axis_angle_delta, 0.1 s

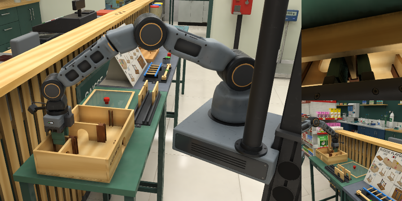R 504 378 66, 0 0 -100, 41 -91 0, 18. Base. Camera -224 924 600, 51 -76 -41, -83 -56 1

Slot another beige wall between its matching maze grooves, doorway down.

position: 0.0 0.0 0.4
base: 0.0 0.0 0.0
